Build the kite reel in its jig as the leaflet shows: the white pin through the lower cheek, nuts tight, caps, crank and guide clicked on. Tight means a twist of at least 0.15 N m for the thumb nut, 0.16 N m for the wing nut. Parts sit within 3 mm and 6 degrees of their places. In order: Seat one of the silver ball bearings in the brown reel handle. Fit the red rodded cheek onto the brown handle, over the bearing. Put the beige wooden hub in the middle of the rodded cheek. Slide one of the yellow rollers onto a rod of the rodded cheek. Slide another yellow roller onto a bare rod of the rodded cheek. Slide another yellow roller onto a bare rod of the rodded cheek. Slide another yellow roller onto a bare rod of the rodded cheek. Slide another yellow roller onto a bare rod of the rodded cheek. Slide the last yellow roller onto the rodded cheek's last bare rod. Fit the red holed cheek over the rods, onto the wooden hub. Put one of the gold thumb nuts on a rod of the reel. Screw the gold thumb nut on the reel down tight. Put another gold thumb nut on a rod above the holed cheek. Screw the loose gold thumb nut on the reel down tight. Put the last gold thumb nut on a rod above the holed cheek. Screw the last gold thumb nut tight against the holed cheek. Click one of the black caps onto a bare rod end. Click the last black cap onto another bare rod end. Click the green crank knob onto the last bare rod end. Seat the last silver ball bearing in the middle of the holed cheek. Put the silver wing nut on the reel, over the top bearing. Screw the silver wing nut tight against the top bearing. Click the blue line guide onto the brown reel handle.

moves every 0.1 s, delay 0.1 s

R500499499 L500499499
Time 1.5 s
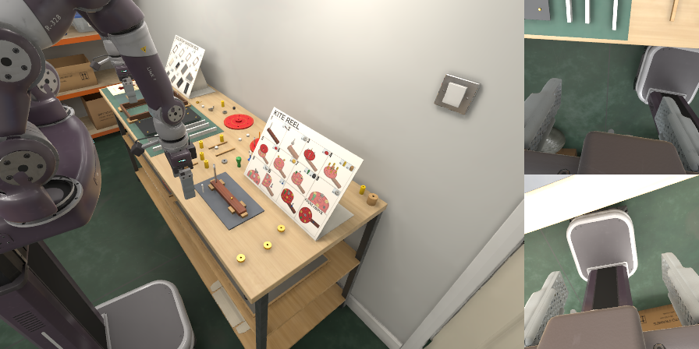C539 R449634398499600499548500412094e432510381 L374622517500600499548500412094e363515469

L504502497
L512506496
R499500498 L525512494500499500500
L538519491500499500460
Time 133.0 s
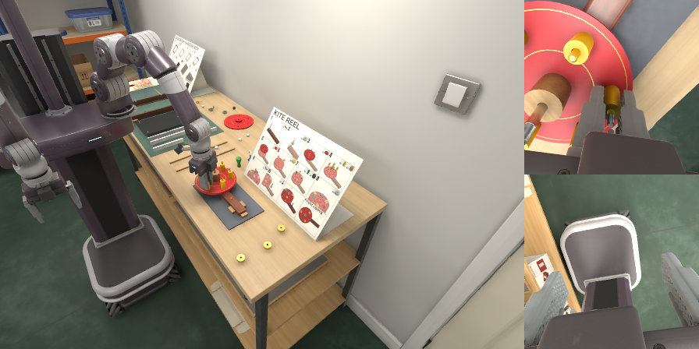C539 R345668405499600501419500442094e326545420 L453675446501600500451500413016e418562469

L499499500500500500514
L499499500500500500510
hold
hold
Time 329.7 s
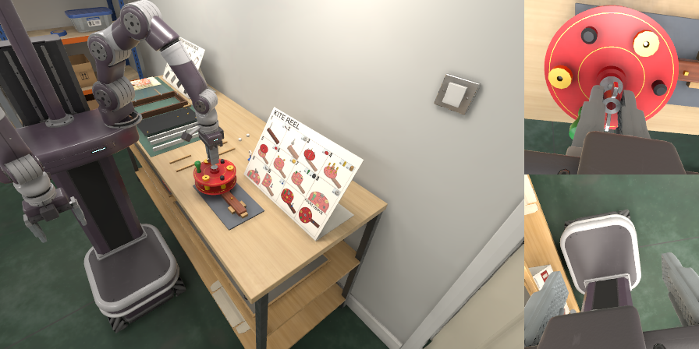C539 R357668387499600501419500441094e338544401 L459658459500600500553500415017e420544471

L498509501500500500500
L498506501
hold
L499499500
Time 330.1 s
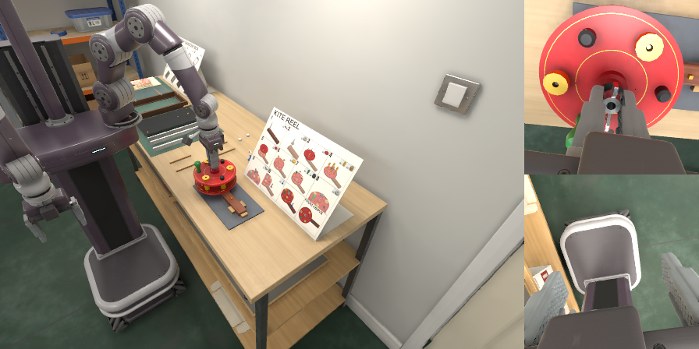C539 R357668387499600501419499441094e338544401 L459662459500600500553500415017e422546471

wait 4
L500498499
hold
hold
L499498499500523500500
L499498499500547500500
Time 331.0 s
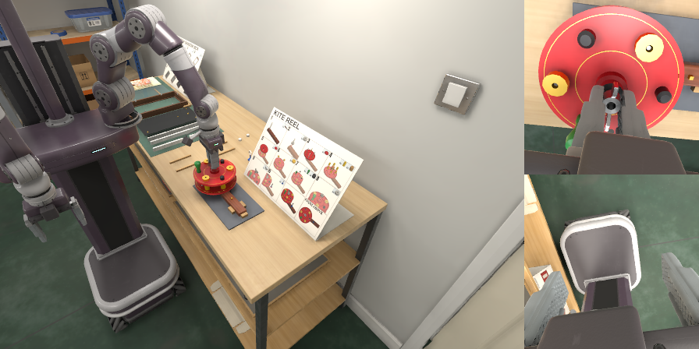C539 R357668388499600501419499441094e339544401 L459662459500600500553500415017e422546471

L499498500500555500500
L500498500500556500500
L500498499500556499500
L499498499500556499500
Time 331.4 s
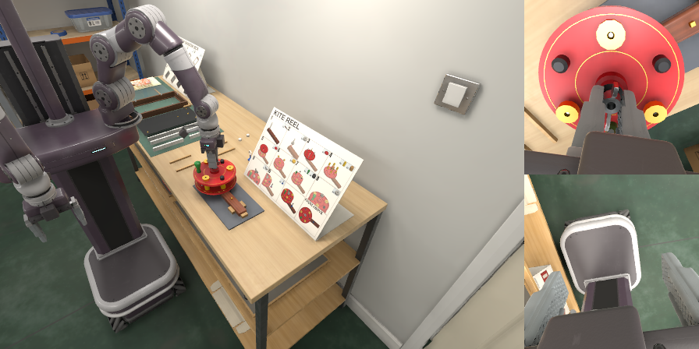C539 R357668387499600501419499441094e339544401 L459662459500600500480500402017e422546471

L500498499500556499500
L500498499500556500500
L500498499500555499500
L499498499500556499500
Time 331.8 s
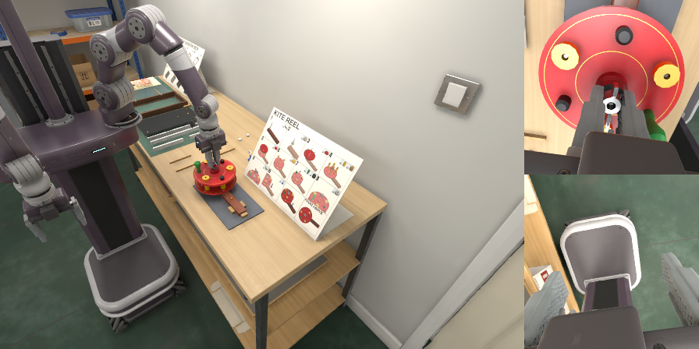C539 R357668388499600501419499441094e339544401 L459662459499600500409499459017e422546471

L499498499500556499500
L499498499500556499500
L499498499500556499500
L499498499500556499500
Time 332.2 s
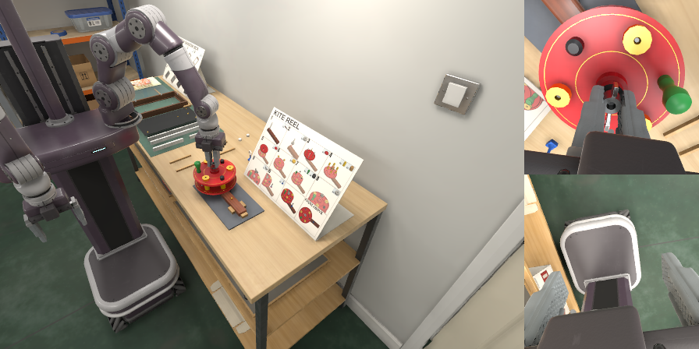C539 R357668388499600501419499441094e339544401 L459662459500600500409500541017e422546471

L499498499500555500500
L499498499500556500500
L499498499499556499500
L499498499499552499500
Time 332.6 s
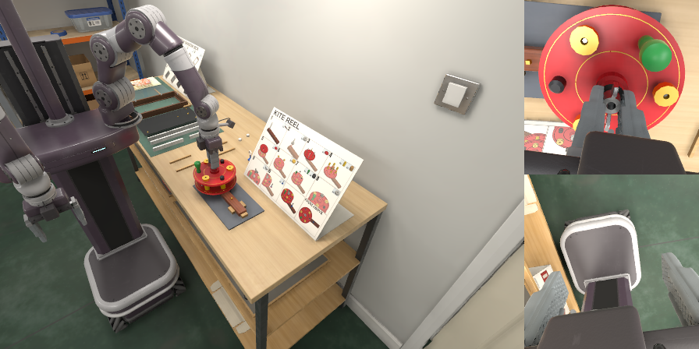C539 R357668388499600501419499441094e339544401 L459662459500600500470499595017e422546471

L499498500500533500500
hold
hold
hold
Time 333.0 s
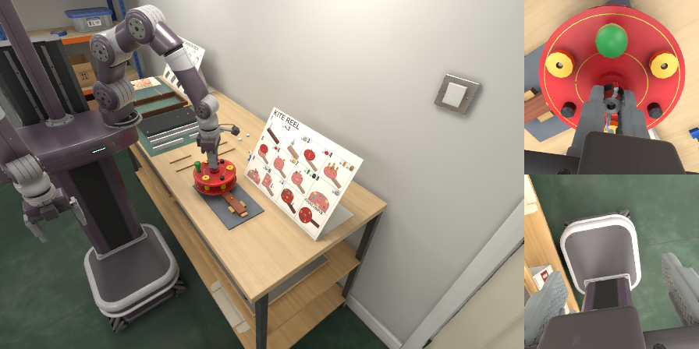C539 R357668387499600501419499441094e339544401 L459662459499600500508500600017e422546471

L499498499500500499538
hold
L498499500500500500500
hold
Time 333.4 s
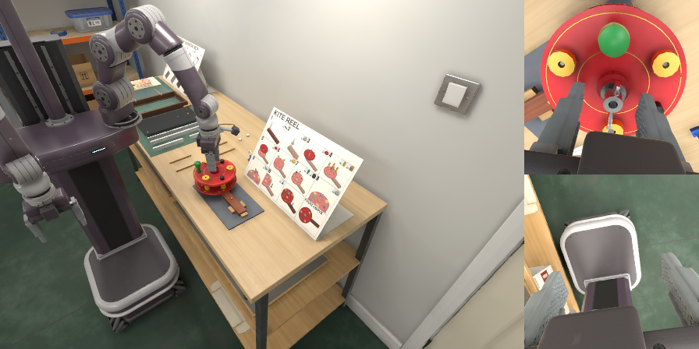C539 R357668387499600501419500441094e339544401 L459662459500600500508500600055e422546470

L499498502
L499497502
L499496501500487500500
L499497500500463500500
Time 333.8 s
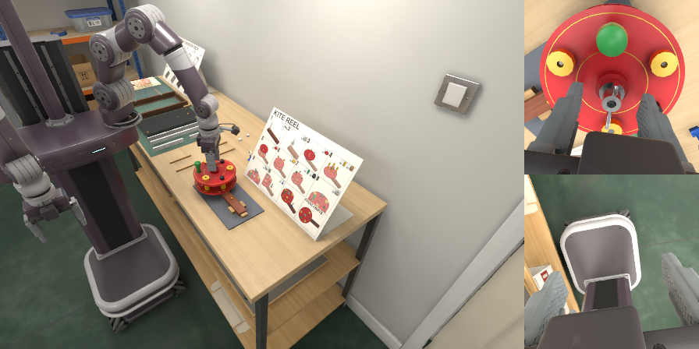C539 R357668387499600501419500441094e338544401 L459661459500600500506500600055e422546471

L499499500500446500500
L499499500499441500500
L499499501499441500500
L499499501500441500500
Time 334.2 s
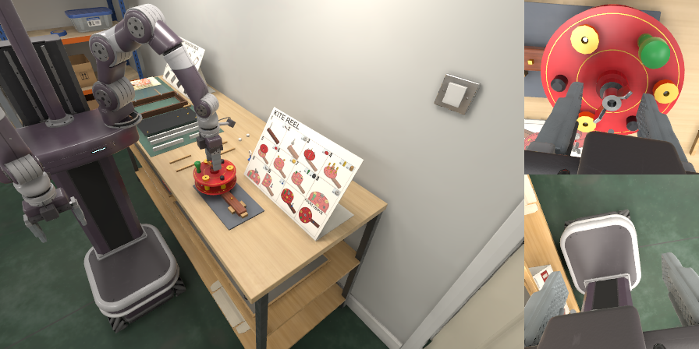C539 R357668387499600501419500441094e339544401 L459661459500600500433500574055e422545471

L499499500500441500500
L499499500500441500500
L498499500500441500500
L498499500500441500500
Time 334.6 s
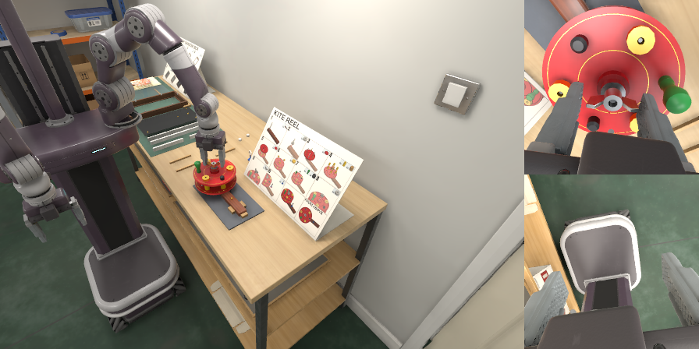C539 R357668387499600501419500441094e338544401 L460661460500600500400500494055e422545471

L499499500500441500500
L499499500499442500500
L499499500499441500500
L499499501499441500500
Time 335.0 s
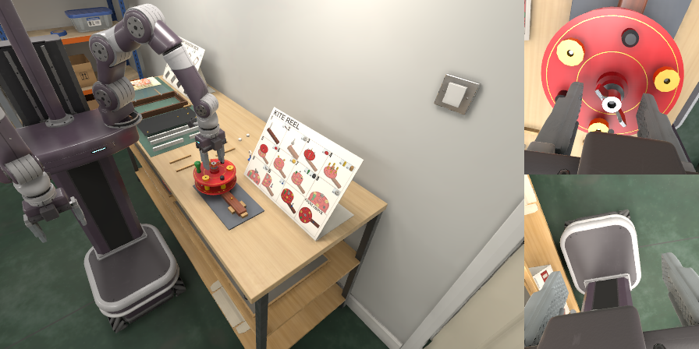C539 R357668387499600501419500441094e338544401 L459661459500600500433500426055e422545471

L499499501500441500500
L498499500500441500500
L498499500499442500500
L499499500499442500500
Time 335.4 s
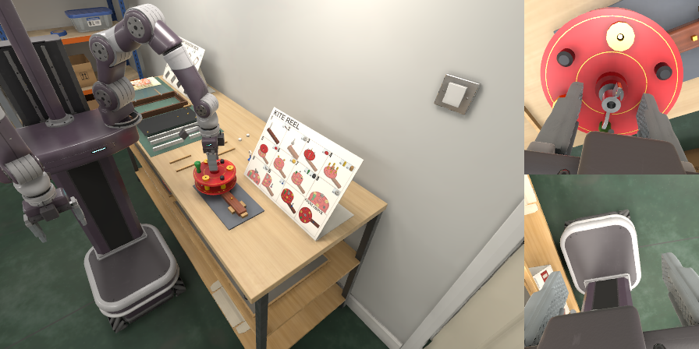C539 R357668387499600501419500441094e338544401 L459661459500600500527500404055e422545471

L499499500499441500500
L499499500500441500500
L499498501500441500500
L499498500500441500500
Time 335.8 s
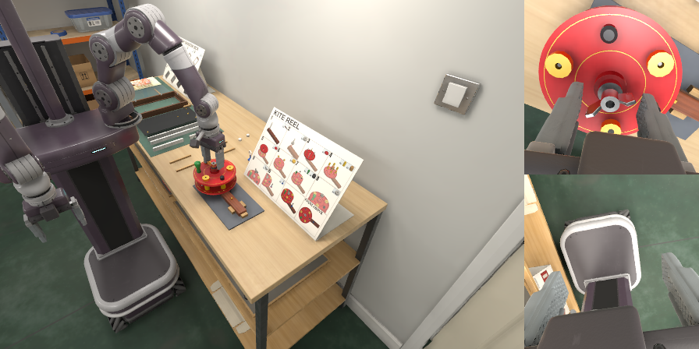C539 R357668387499600501419500441094e338544401 L459661459500600500592500461055e422546471

L499499500499441500500
L499499500499441499500
L498499501500454500460
L498499500500479500460
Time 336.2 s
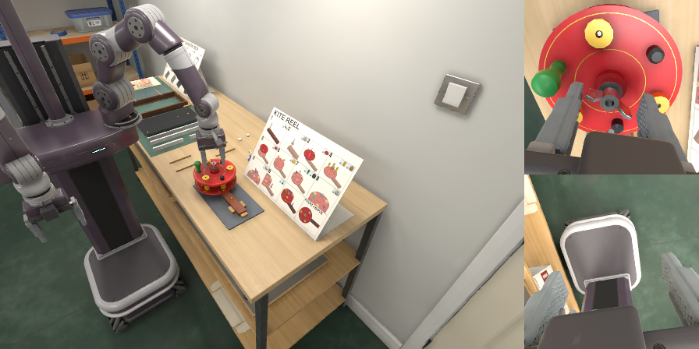C539 R357668387499600501419500441094e338544401 L460661459500600500593500538055e422545471

L499499500500495500460
L499499500500500500481
hold
hold
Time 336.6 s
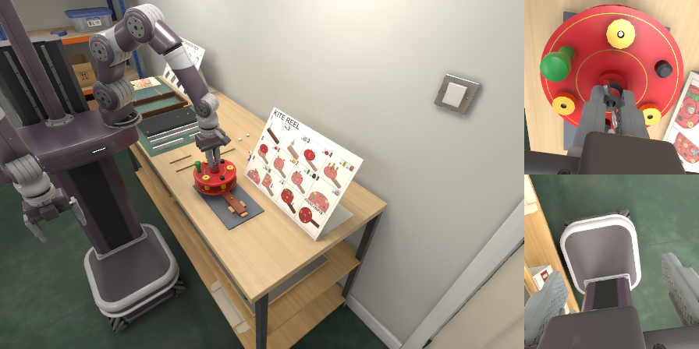C539 R357668387499600501419500441094e339544401 L459661459500600500584500555016e422546471

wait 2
L499499500500525500508
L499499500500550499500
L499499500500558499500
L499499500500559500500
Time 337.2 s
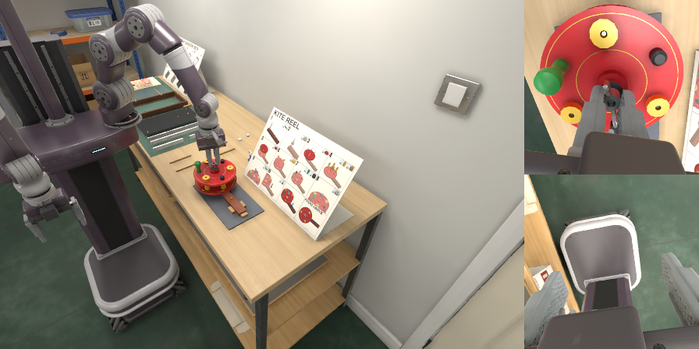C539 R357668387499600501419500441094e339544401 L459661459500600500598500521016e422545471

L500499500500559500500
L499499500500558499500
L499499500500558499500
L499499500500559500500
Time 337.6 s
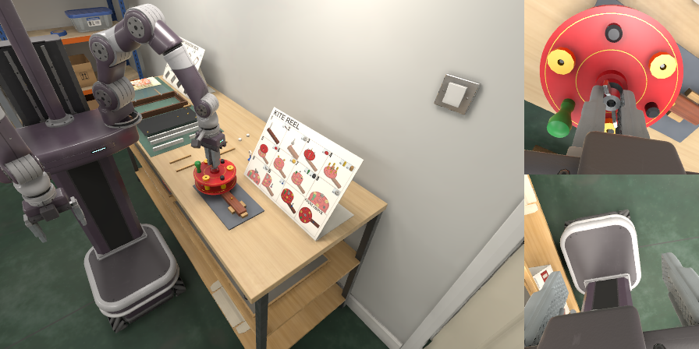C539 R357668387499600501419500441094e339544401 L459661459500600500570500429016e422545471

L500499500500559500500
L499499500500559500500
L499499500500559499500
L499499500500559499500
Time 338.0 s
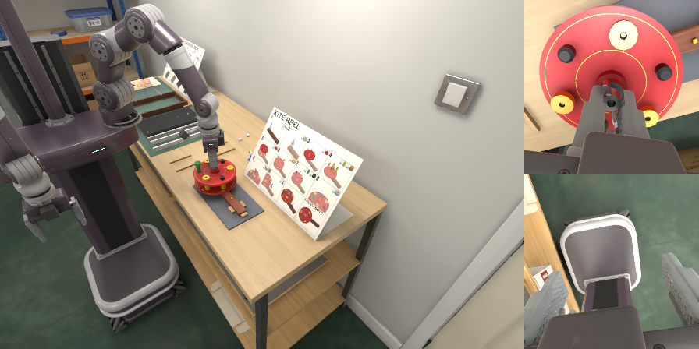C539 R357668387499600501419500441094e339544401 L459661459499600499500499400016e422546471

L500499500500559499500
L500499500501559499500
L499499500501559499500
L499499500500559500500
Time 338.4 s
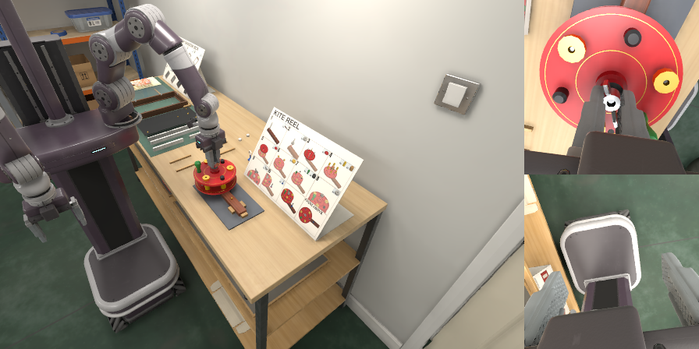C539 R357668387499600501419500441094e339544401 L459661460499600500422499438016e422546471

L499499500500559500500
L499499500500559499500
L499499500500559499500
L499499500500558500500
